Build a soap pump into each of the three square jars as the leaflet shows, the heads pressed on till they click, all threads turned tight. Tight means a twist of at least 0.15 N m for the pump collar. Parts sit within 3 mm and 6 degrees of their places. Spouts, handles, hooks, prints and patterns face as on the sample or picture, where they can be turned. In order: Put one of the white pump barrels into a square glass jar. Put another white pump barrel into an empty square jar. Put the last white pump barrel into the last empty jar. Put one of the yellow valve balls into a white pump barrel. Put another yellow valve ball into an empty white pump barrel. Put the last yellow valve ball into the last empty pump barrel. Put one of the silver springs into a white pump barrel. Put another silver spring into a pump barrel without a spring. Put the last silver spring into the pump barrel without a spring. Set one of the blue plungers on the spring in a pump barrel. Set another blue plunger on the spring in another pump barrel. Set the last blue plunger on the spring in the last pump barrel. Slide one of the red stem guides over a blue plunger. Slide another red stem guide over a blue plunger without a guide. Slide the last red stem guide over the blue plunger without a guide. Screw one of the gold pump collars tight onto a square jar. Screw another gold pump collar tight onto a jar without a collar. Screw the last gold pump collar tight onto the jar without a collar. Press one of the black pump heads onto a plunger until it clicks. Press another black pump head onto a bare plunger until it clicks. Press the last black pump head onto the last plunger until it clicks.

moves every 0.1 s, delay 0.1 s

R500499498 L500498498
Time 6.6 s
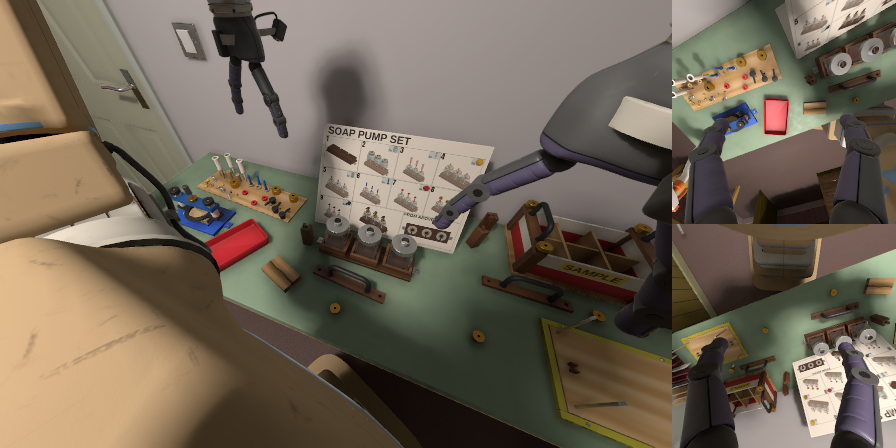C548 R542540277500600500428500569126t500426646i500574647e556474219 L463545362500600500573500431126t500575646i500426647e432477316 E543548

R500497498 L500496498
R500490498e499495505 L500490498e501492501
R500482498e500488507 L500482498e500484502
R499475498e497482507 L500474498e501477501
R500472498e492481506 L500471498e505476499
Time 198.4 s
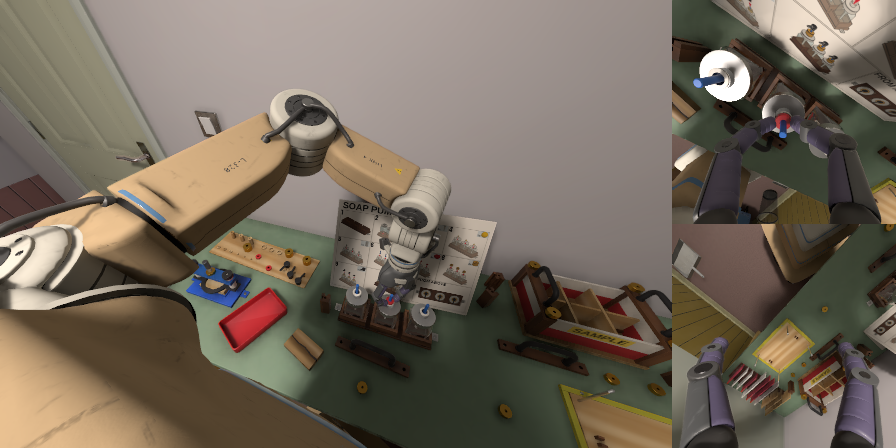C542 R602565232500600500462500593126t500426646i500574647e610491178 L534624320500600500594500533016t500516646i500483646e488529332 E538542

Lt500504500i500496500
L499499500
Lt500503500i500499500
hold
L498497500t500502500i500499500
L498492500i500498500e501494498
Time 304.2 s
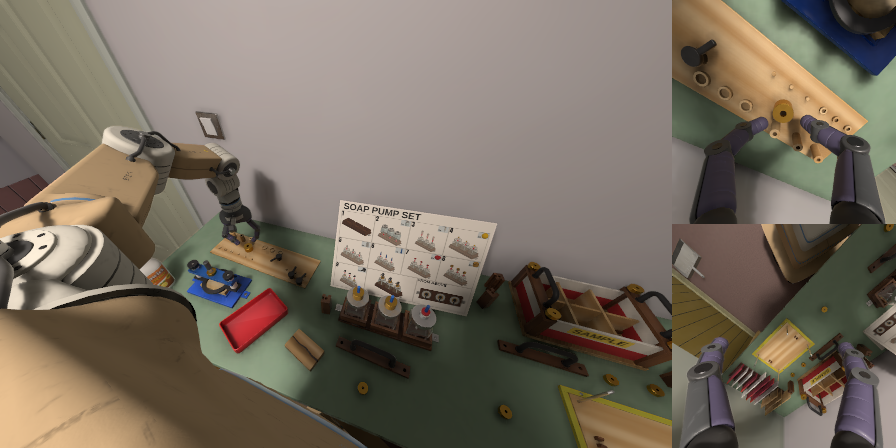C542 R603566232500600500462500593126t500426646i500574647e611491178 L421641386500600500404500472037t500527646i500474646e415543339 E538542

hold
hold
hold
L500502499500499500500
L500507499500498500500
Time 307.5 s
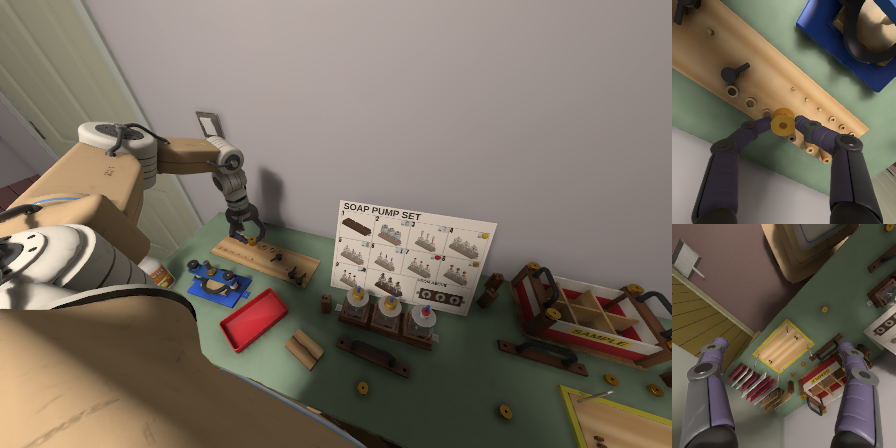C542 R603566232500600500462500593126t500426646i500574647e611491178 L432634381500600500405500470022t500519645i500480646e412540337 E538542

L550487473
L550488472499498500500
L551488471499498499500
L551488472499498499500e524494511
L550488473500498499500e530490510
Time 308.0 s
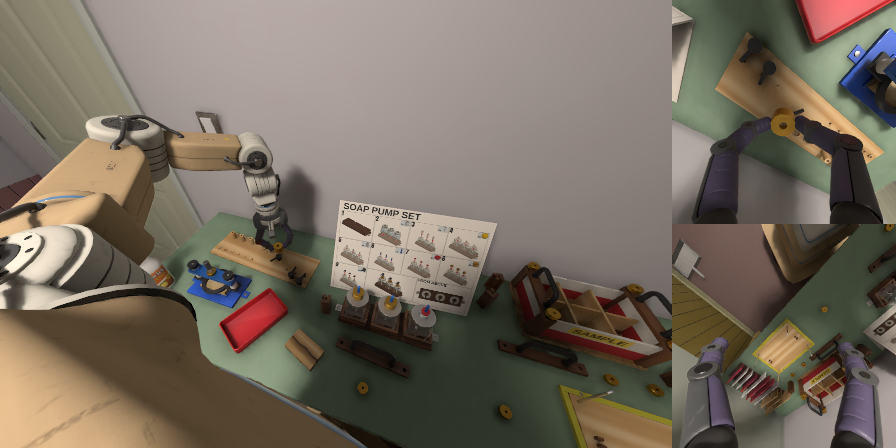C542 R603566232500600500462500593126t500426646i500574647e611491178 L458628367500600501406500467022t500519645i500480646e416538339 E538542

L550488473500498500500e536488511
L550488472499498500500e540488510
L550488472499498499500e542486508
L550487473500497499500e545487505
L550488473e546490503
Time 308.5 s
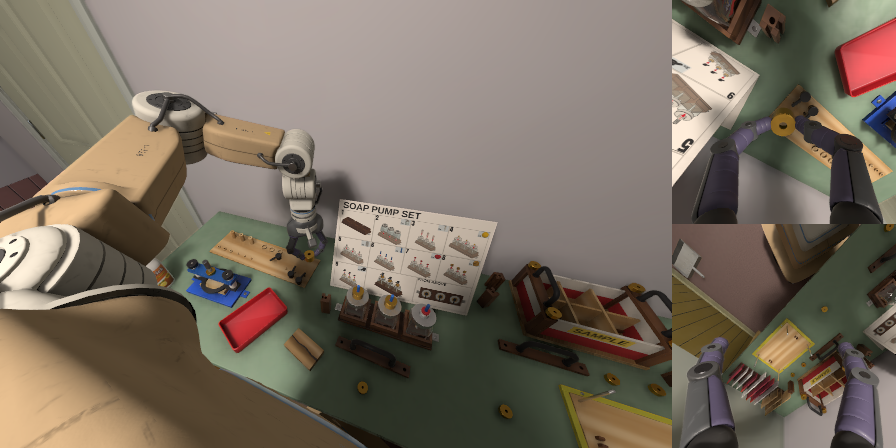C542 R602565232501600500462500593126t500426646i500574647e611491178 L487622352500600501407500463022t500519645i500480646e439530345 E538542

L550489472499498500500e548493500
L550487472499498499500e552486494
L550488473500498499500e550485491
L550488473500498499500
L550488473500498499500
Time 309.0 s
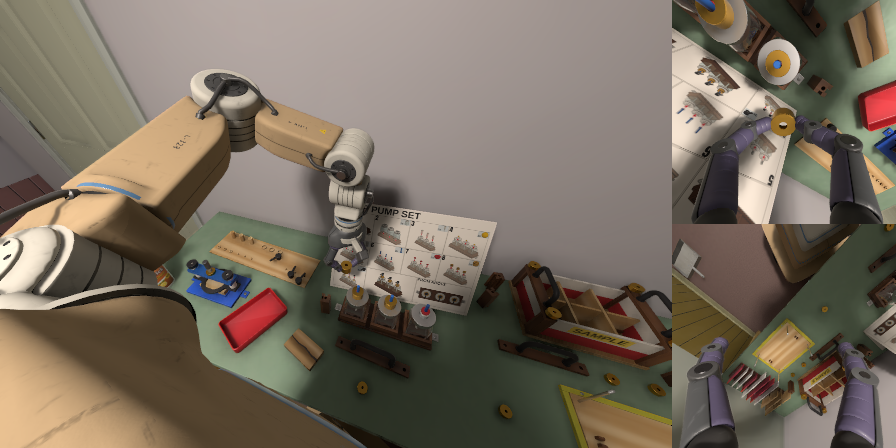C542 R602565232500600500462500593126t500426646i500574647e610491178 L513616338500600501408500460022t500519645i500480646e464524342 E538542

L549488473500498500500
L549488474500498500500
L549488473e546495473
L548489473500499499500e545491467
L546491475e543493464
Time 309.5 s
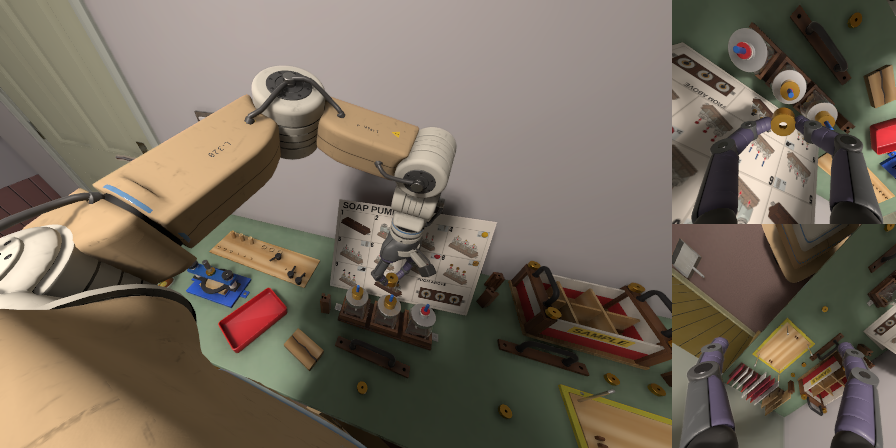C542 R602565232500600500462500593126t500426646i500574647e610491178 L539610324499600500410500457022t500519645i500480646e489521328 E538542

L540494479500499499500e537501466
L527500485e525506476
L515505491e514506486
Le507504493
L500501499
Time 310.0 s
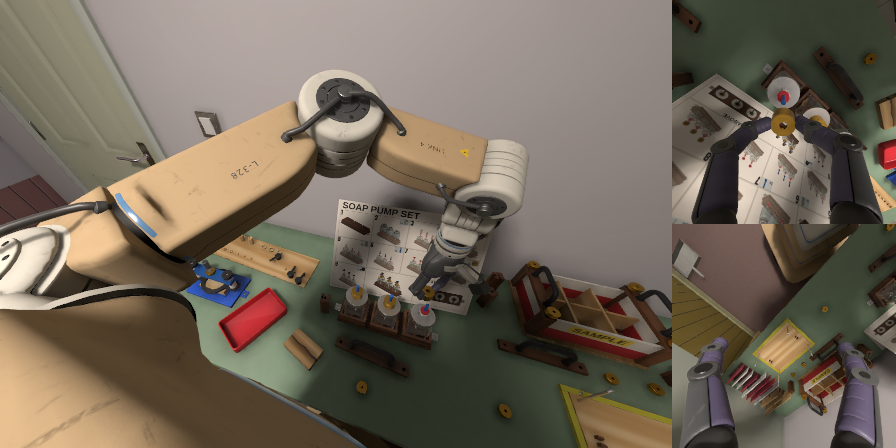C542 R602565232500600500462500593126t500426646i500574647e610490178 L552611317500600500410500456022t500519645i500480646e500522317 E538542

hold
hold
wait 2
L497499501
L496500501
hold
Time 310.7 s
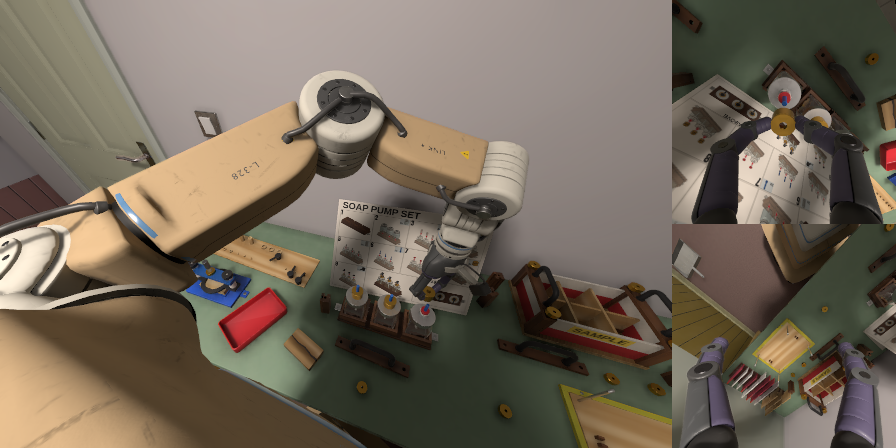C542 R602565232500600500462500593126t500426646i500574647e610490178 L552611317500600500410500456022t500519645i500480646e500522318 E538542

L498499500t500471485i500544472
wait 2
L499500497
L500501494
L501502491
L502503491500501500500
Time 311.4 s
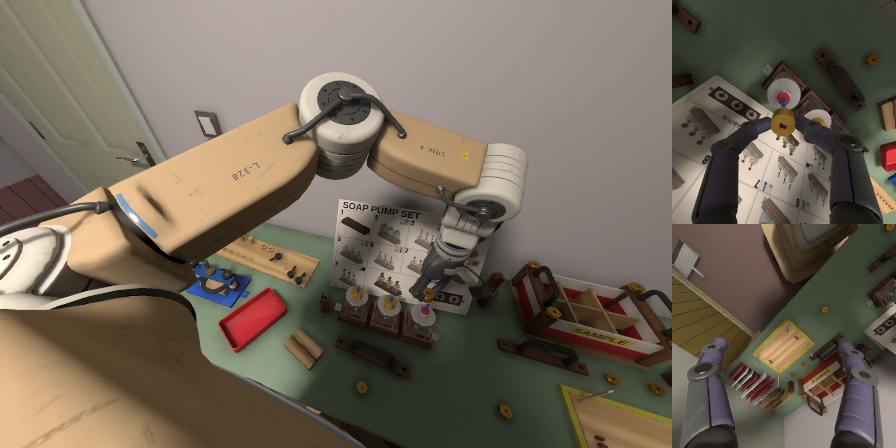C542 R602565232500600500462500593126t500426646i500574647e610490178 L552611316500600500410500456022t500519645i500480646e500522318 E538542

L501506494
L499509497
L498511499
L498511500
L499510500
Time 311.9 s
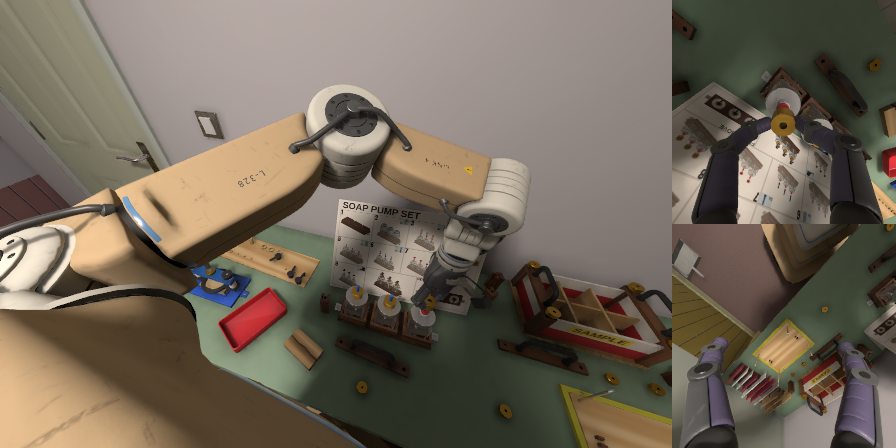C542 R602565232500600500462500593126t500426646i500574647e610490178 L553616314500600500410500457022t500519645i500480646e502525317 E538542

L499509499
L499508499
L498508499
L498508499
L498506499
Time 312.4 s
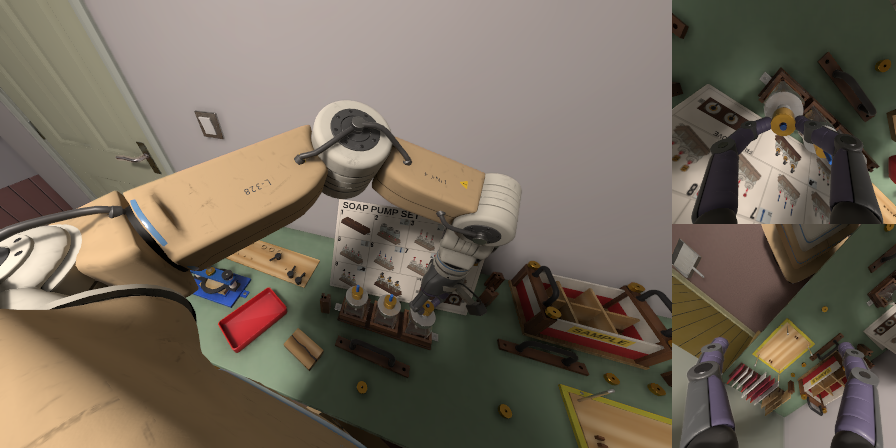C542 R602565232500600500462500593126t500426646i500574647e610490178 L553622314500600500410500457022t500519645i500480646e503530317 E538542

L499503499
hold
hold
L498499500500513500500
L498499500500528500500
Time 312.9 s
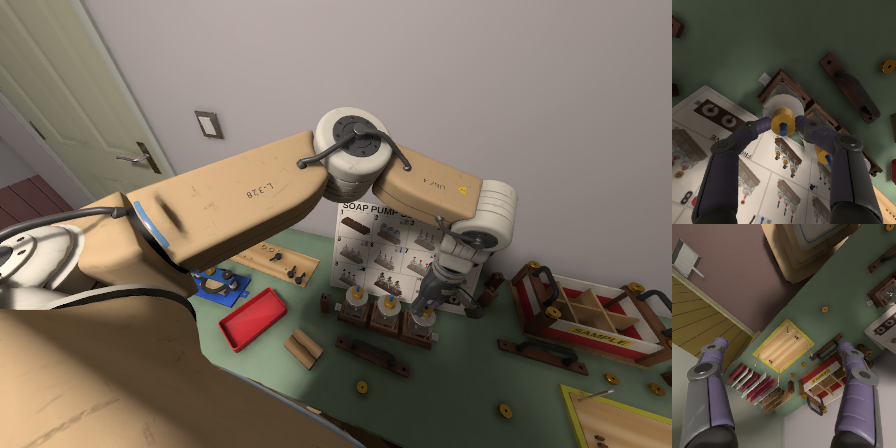C542 R602565232500600500462500593126t500426646i500574647e610490178 L553623314500600500410500457022t500519645i500480646e503530316 E538542

L498500500500542500500
L498500500500549500500
L498500499500554500500
L498499499500555500500e502497496
L498500500500555501500e502504499
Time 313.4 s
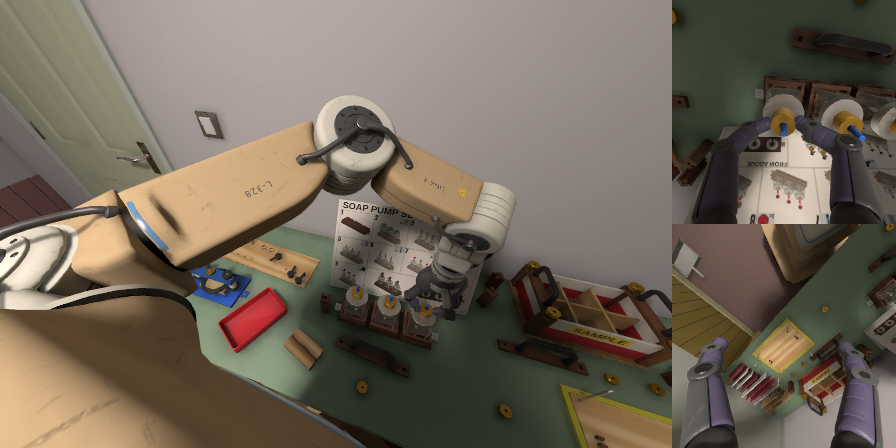C542 R602565232500600500462500593126t500426646i500574647e610491178 L553623314500600500408500538022t500519645i500480646e503526315 E538542

L499500500500555501500e502504500
L498500500500556500500e502502497
L498500499500555500500e502501497
L498500499501555500500e502501497
L498500499501555500500e502504498
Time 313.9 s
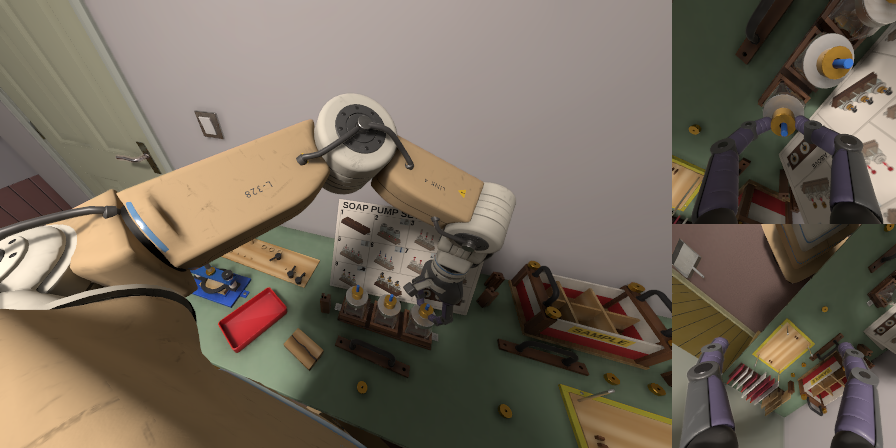C542 R602565232500600500462500593126t500426646i500574647e610490178 L553623314500600500472500596022t500519645i500480646e504527315 E538542

L498500500500555500500
L498500500500556501500e502504499
L498500499501555500500
L498500499500554500500e501503499
L498500499500555500500e501503499
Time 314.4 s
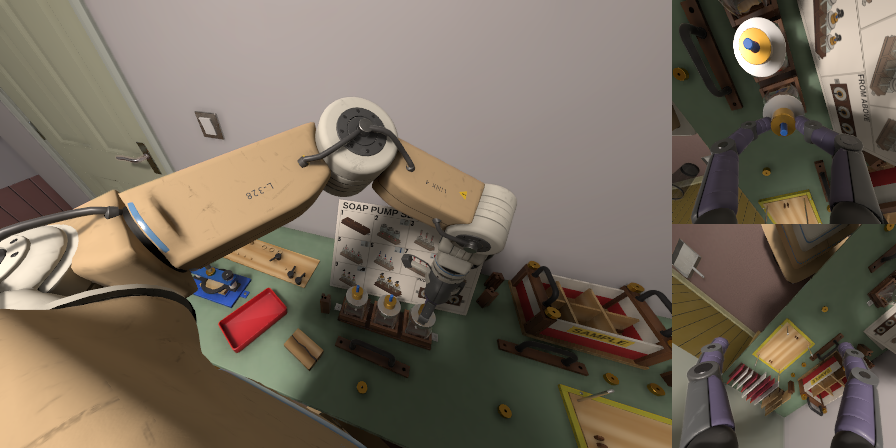C542 R602565232500600500462500593126t500426646i500574647e610491178 L553623314500600501572500570022t500519645i500480645e504527315 E538542

L498500500500555500500e501503499
L498500500501555500500e502500497
L498500499501554500500e501503500
L498500499500555500500e501504500
L497500500500555501500e501503500
